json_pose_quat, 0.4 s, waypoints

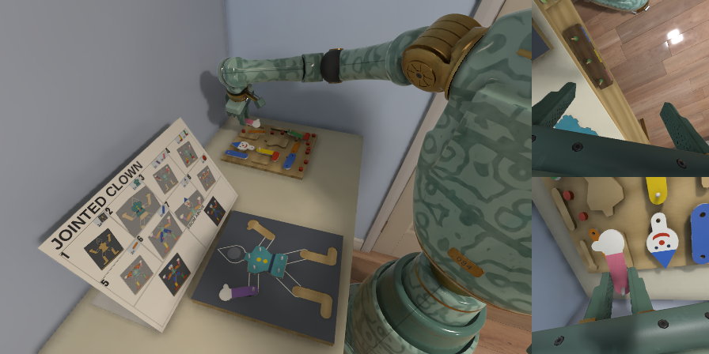R 222 -719 109, -25 -26 -93, 77 53 -36, 20. L 412 120 178, 0 0 -100, 0 100 0, 110. Base. Camera 596 7 603, -39 -61 -69, -85 53 1
{"right": {"position": [0.222, -0.719, 0.109], "rotation": [0.053, -0.454, -0.872, 0.176], "gripper": 0.020}, "left": {"position": [0.412, 0.120, 0.178], "rotation": [0.001, 0.000, -1.000, 0.000], "gripper": 0.110}, "base": [0.000, 0.000, 0.000]}

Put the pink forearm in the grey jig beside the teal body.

{"right": {"position": [0.240, -0.656, 0.117], "rotation": [0.016, -0.256, -0.954, 0.158], "gripper": 0.017}}
